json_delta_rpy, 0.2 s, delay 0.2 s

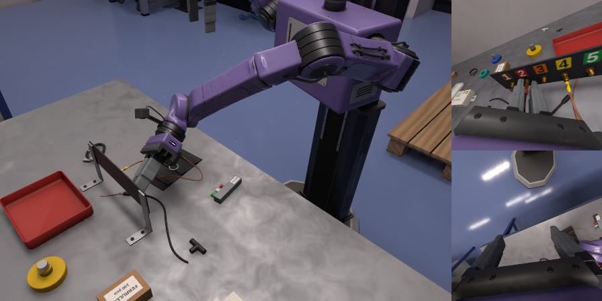R 392 -161 282, 0 0 -100, 0 100 0, 94. L 722 166 79, 78 47 -41, 20 -81 -55, 15. Base. Camera 826 745 623, -38 -68 -63, -87 49 -1

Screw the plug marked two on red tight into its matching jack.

{"left": {"position": {"x": 0.1, "y": 0.6, "z": 0.0}, "rotation": {"roll": -20.5, "pitch": -4.9, "yaw": 0.7}}}
